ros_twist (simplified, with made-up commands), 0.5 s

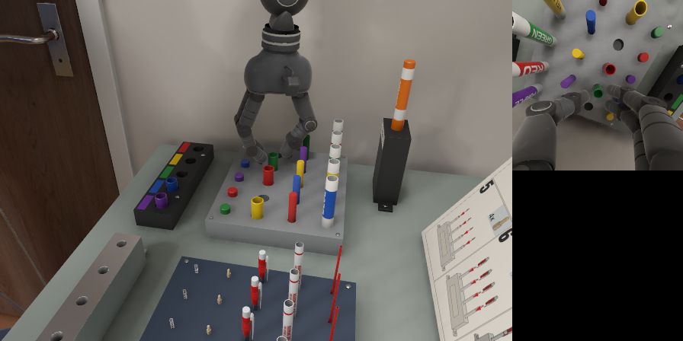R 714 51 40, -5 -4 -100, -99 -9 5, 27, tips 0 -25 176, 15 24 178, -15 24 178. Camera 633 -598 418, 6 83 -55, 100 -8 -1

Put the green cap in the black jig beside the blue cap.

twist: {linear: {x: -0.001, y: 0.000, z: -0.006}, angular: {x: 0.00, y: -0.01, z: 0.00}}
gripper: {position: 0.027}
thumb: {thumb_x: 0.000, thumb_y: 0.000, thumb_z: 0.000}
index: {index_x: 0.000, index_y: 0.000, index_z: 0.000}
middle: {middle_x: 0.000, middle_y: 0.000, middle_z: 0.000}
